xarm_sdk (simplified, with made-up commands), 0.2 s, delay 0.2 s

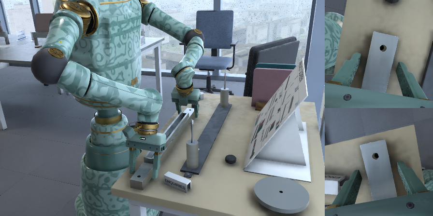R 378 -421 28, -1 -30 -95, -100 0 1, 64. L 377 41 26, 0 30 -95, 100 0 0, 64. Base. Camera 743 -1126 559, -35 85 -38, 93 37 -4
right.set_servo_cartesian([378.5, -421.0, 27.8, 179.1, -17.5, -89.6])
right.set_gripper_position(494)
left.set_servo_cartesian([376.8, 40.5, 26.5, -179.8, -17.7, 90.1])
left.set_gripper_position(494)
base.move(0.0, 0.0, 0.0)

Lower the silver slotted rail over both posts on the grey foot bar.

right.set_servo_cartesian([378.5, -423.1, 21.2, 179.2, -17.5, -89.6])
left.set_servo_cartesian([376.2, 43.1, 19.4, -179.9, -17.7, 90.1])
base.move(0.0, -0.1, 0.0)
